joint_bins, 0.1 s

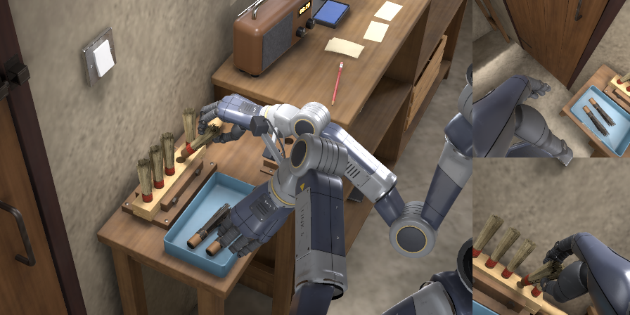R joints -36 26 49 101 -7 -44 -14, 628 -240 168, 60 -9 -79, 78 -12 61, 19, tips 15 29 124, 25 64 125, 7 63 125, -10 43 56, -22 42 51. L joints 34 97 -71 109 75 -96 136, 471 62 286, 15 -56 -81, -61 -70 37, 96, tips 15 12 123, 21 -106 124, 4 -106 125, -13 -107 122, -28 -104 102. Torso joints 546. Camera 291 884 1264, 17 -69 -71, -97 -24 0

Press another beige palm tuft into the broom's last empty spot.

135 141 126 119 121 116 125 10 128 128 128 128 128 128 128 128 128 128 128 128 128 128 128 128 128 128 128 128 128 128 255 128 128 128 128 128 128 128 128 128 128 128 128 128 128 128 128
